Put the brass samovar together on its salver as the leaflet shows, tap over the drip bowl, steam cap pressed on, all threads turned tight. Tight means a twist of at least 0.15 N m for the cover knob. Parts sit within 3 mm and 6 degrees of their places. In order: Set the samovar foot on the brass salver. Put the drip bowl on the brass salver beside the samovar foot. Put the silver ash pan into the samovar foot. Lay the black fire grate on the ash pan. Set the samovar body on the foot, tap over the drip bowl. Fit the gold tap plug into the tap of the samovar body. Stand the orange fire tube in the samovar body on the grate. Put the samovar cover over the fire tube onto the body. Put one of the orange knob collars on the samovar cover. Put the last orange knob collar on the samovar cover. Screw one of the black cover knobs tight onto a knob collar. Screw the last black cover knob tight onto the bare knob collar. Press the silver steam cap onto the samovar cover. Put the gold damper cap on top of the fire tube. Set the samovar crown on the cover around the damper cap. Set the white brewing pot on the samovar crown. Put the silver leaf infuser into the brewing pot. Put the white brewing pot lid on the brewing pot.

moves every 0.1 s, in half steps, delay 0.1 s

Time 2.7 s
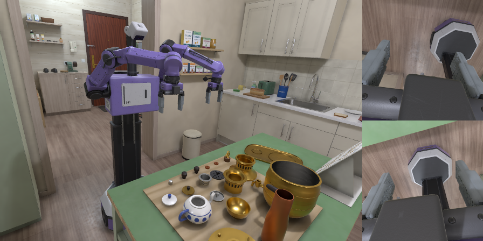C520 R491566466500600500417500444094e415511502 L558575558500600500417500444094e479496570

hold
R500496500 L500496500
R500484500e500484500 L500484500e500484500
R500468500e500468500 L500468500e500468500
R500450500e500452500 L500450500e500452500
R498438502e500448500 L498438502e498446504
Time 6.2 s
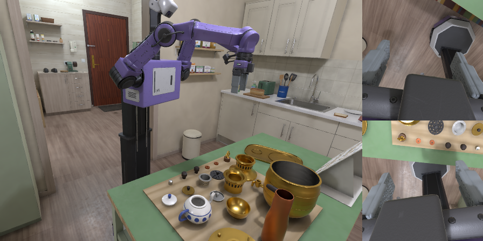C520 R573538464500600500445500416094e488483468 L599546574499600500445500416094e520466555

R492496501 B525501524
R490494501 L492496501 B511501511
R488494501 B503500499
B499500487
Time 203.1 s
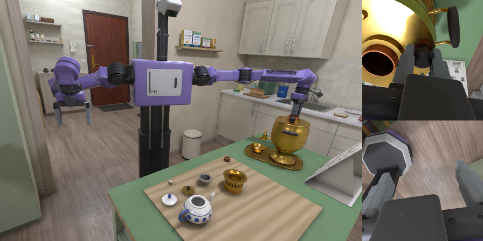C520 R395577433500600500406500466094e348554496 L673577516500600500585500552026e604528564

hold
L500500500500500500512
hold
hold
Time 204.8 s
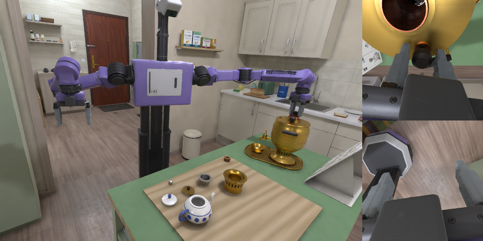C520 R395577433500600500406500466094e348554496 L673577516500600500438500579038e604528564

L500498500500366500500
L498500500500366500500
L498500500500366502500
L498500500500366502500
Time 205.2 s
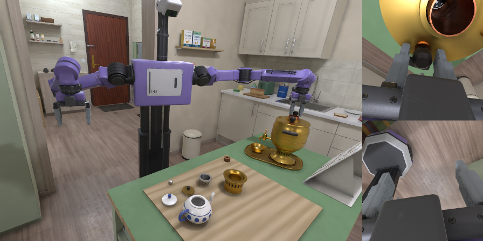C520 R395577433500600500406500466094e348554496 L673577516500600500401500511038e604527564

L500500500500366500500
L500500500500366500500
L500500500500366500500
L500500500500366500500
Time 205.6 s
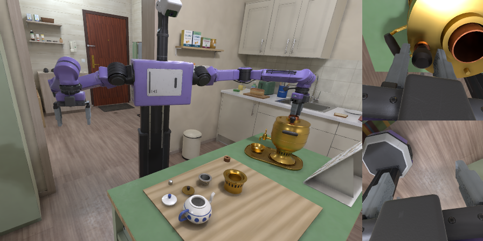C520 R395577433500600500406500466094e348554496 L673577516500600500423500437038e604527564

L500498500500366500500
L500500500500366500500e500506502
L500498498498366500500
L500500500498366500500
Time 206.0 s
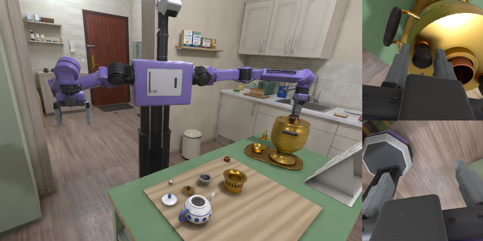C520 R395577433500600500406500466094e348554496 L673577516500600500491500400038e604527564

L500500500500366502500
L500500500500366502500
L500500500500366502500
L500500498500366500500
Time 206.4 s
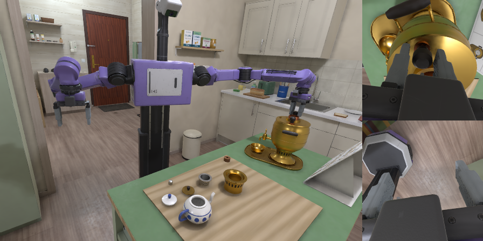C520 R395577433500600500406500466094e348554496 L673577516500600500565500424038e604526564

L500500500500372500500
L500500500500410500500e500506502
L500500500500452500500
hold
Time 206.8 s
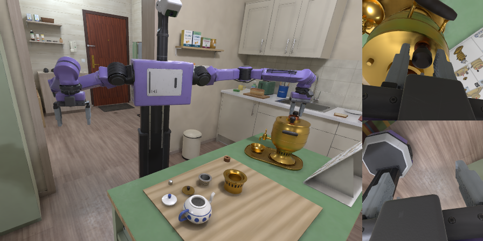C520 R395577433500600500406500466094e348554496 L673577516500600500598500481038e604526564

L500498500500498500462
hold
hold
hold
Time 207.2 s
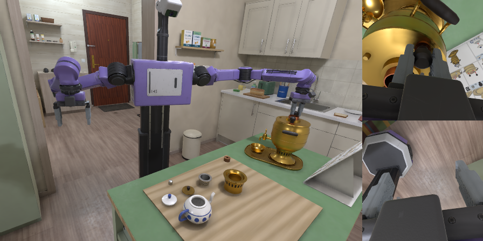C520 R395577433500600500406500466094e348554496 L673577516499600500599500483026e604526564

L500498500500506500500
L500498500500540498500
L500500500500578498500
L500500500500608498500
